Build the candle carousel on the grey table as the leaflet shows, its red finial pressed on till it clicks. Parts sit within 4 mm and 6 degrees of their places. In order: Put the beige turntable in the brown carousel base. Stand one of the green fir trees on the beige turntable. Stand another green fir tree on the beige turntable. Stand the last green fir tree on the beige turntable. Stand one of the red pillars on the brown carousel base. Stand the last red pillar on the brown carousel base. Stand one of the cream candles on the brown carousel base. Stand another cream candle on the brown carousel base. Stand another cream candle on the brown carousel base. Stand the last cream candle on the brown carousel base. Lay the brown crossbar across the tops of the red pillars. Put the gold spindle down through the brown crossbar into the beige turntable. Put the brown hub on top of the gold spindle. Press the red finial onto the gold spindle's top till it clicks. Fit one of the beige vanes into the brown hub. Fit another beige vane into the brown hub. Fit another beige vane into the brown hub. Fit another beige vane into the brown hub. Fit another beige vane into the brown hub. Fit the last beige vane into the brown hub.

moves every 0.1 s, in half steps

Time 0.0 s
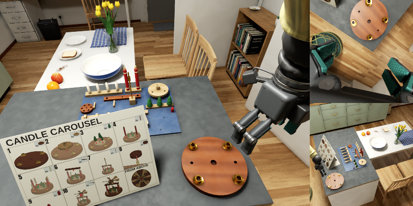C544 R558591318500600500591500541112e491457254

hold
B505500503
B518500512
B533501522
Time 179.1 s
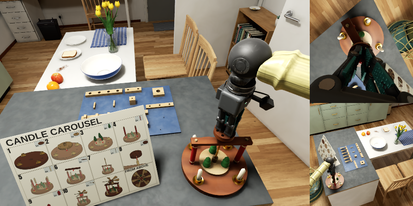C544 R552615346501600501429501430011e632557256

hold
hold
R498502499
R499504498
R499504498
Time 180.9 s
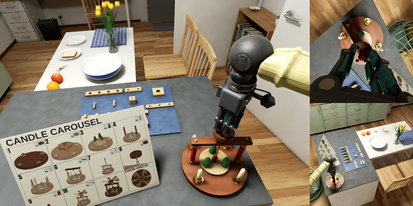C544 R551612346501600501429501430032e632557256

R479452517497504497500
R460472535495510495500
R446494548492516492500
R437510558490518491500
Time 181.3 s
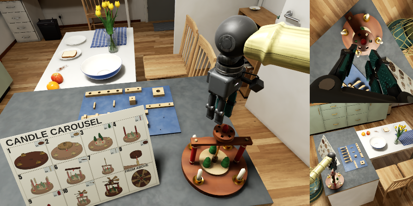C544 R544606353505600497424502435032e625539269

R432522563489518493500
R429532566489520493500
R428538568489520493500
R426542567489520493494e410468615
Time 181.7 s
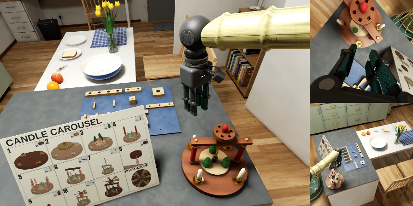C544 R529612367509599487415501447032e607522295

R426544567489520493500e409484610
R429548564489520495500
R429548564489520495500
R431550564489520495500
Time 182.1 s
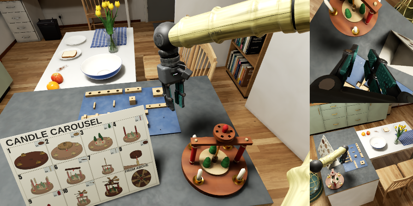C544 R515621380511597477409501458026e586520319

R432552563491518495500
R432556563490518497500
R434556561490520497500
R434560561488520497500
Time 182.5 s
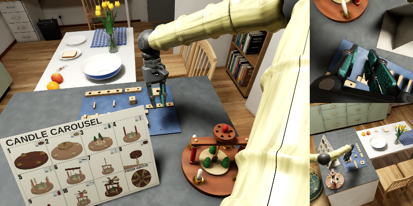C544 R498634395510593466403501474026e565527337

R437562560488518497500
R439562556490516499500
R448560548494514500500
R464554536496510499500
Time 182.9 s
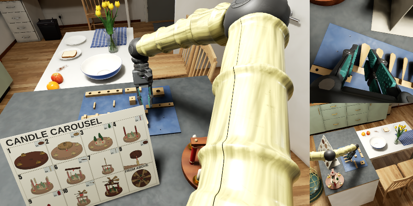C544 R484648407507590457401500486026e547541349

R480542522498506499500
R491528510500504500500
R499512502500502500500
R502500501
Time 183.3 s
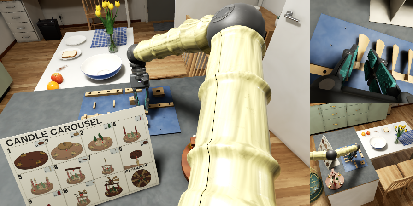C544 R482655410506589455401501489026e542547352

hold
hold
R499516498
R499534496
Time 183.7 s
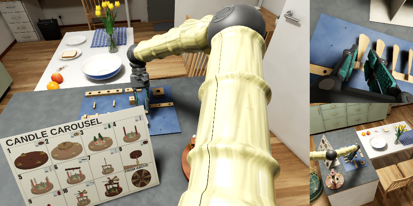C544 R482656410505589455401501489026e542548352

R501536496
R501528498
R500514500
hold
